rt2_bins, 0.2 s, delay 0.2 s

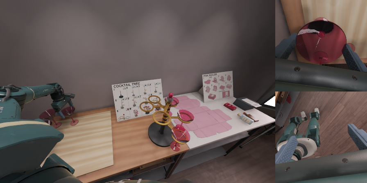R 215 -250 472, 0 0 -100, 0 -100 0, 110. L 326 727 144, 1 0 -100, -91 -41 0, 97. Base. Head 25 34. Camera 109 38 661, 75 35 -56, 43 -90 0

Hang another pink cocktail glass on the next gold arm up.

0 128 128 128 128 128 128 0 128 127 144 128 128 128 35 128 128 128 128 128
